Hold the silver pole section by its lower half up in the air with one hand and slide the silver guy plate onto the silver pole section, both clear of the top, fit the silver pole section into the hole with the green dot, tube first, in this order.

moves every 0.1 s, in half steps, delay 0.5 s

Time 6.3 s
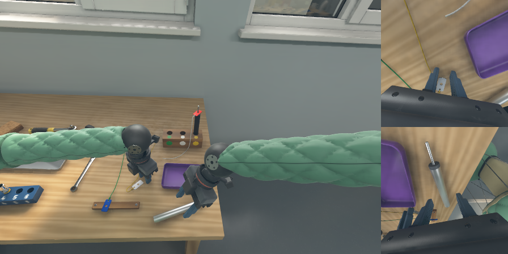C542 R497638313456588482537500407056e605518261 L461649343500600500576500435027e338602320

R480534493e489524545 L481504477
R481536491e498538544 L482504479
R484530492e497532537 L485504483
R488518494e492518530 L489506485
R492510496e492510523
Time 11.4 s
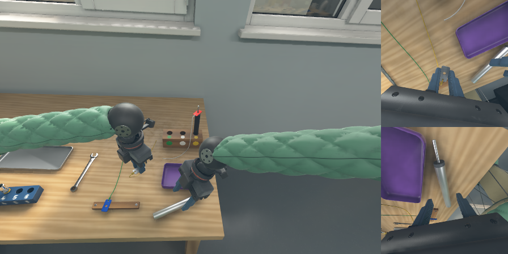C542 R495638318458589482545503411056e606523266 L460627339501600501575500434019e336591319

R492512493
R486522491
R482530489
R482532489
R486526491
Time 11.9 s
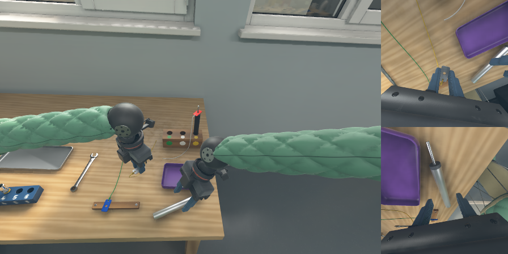C542 R495639317458588479543500410056e606523267 L460627339501600501575500434019e336591319

R491518492
R494508495
R496502495
hold
hold
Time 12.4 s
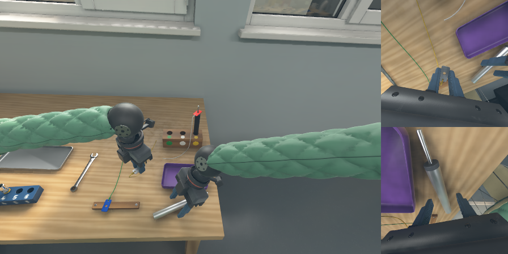C542 R491647316458588479544500410056e602523274 L460627339501600501575500434019e337591319

R498498497500500500460
R498498497500500500460
R499498498500500500460
R499498498500500500460
R497500500500502500469
hold
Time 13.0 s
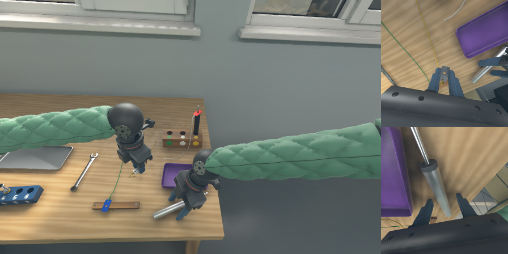C542 R491648315458588480544500410056e601523275 L460627339501600501575500434019e336591319

R498498497500500500500
hold
hold
R499494498
R499486498
